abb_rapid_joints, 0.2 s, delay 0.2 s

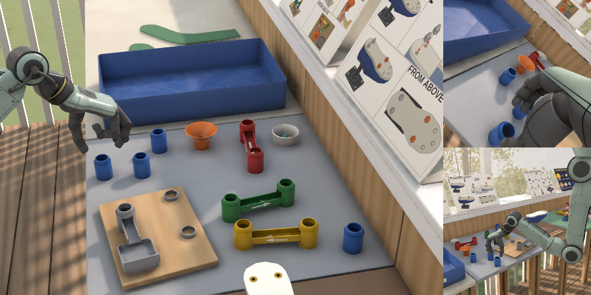R joints -12 -5 126 -11 -86 15, 511 75 91, 0 0 -100, 100 -9 0, 59, tips 20 17 149, 30 95 150, 8 95 150, -14 48 80. Torso joints 669. Base. Camera 213 -1124 857, 38 74 -55, 88 -47 -3
MoveAbsJ [-12.4,-4.9,126.5,-10.6,-85.9,15.0], vmax, fine, tool0;
g_MoveTo 59.0;
Set_thumb [19.6,16.8,148.7];
Set_index [30.5,95.1,149.7];
Set_middle [7.9,94.7,149.9];
Set_ring [-13.5,48.2,79.9];
Set_torso [668.8];
Set_base [0.0,0.0,0.0];

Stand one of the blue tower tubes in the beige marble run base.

MoveAbsJ [-12.0,-6.5,124.4,-10.4,-82.4,15.2], vmax, fine, tool0;
g_MoveTo 47.1;
Set_thumb [19.6,24.8,148.7];
Set_index [30.5,89.1,149.7];
Set_middle [7.9,87.7,149.9];
Set_ring [-13.5,48.2,80.0];
